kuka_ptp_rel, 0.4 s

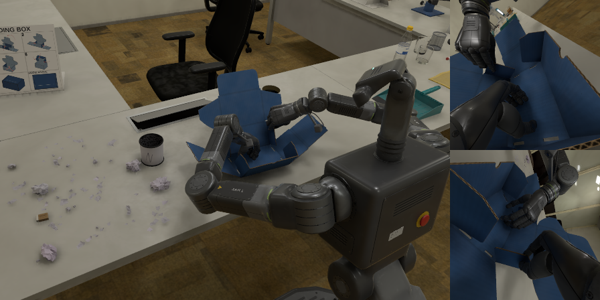R joints 80 42 -71 98 71 -46 -37, 609 -98 87, 55 -1 -84, 15 99 8, 0, tips 14 39 124, 17 51 125, 6 45 63, -10 42 57, -22 42 51. L joints 73 27 -63 80 87 -68 -39, 556 44 18, 1 -1 -100, -14 99 -1, 45, tips 18 -17 124, 21 -77 126, 4 -76 125, -13 -78 122, -28 -79 109. Torso joints 179. Base. Camera -370 760 963, 66 -43 -61, -51 -86 6

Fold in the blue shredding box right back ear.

R: PTP_REL {A1 -1.82, A2 1.78, A3 -0.10, A4 4.36, A5 -4.79, A6 1.19, A7 3.62}
R: SET_ring({ring_x -0.9, ring_y 1.1, ring_z -1.1})
L: PTP_REL {A1 0.03, A2 -0.09, A3 0.02, A4 -0.21, A5 0.06, A6 -0.03, A7 -0.13}
L: GRIP(44.1)
L: SET_thumb({thumb_x -1.4, thumb_y -0.2, thumb_z 0.3})
